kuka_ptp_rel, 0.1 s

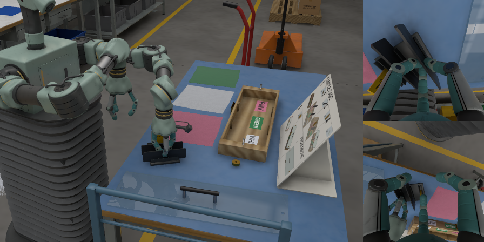R joints 99 11 -77 109 -121 126 147, 382 15 153, 0 0 -100, 0 100 0, 55, tips 0 -35 147, 31 18 146, -31 18 146. L joints 95 7 -97 68 -115 103 -23, 573 4 45, 0 0 -100, 63 -78 0, 0, tips 0 9 147, 6 -5 146, -6 -5 146. Torso joints 265. Base. Camera 1141 -1010 831, -39 78 -49, 89 45 1

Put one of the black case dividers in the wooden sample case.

L: PTP_REL {A1 1.55, A2 -0.15, A3 0.05, A4 -0.62, A5 0.78, A6 1.24, A7 -1.11}
L: GRIP(13.0)
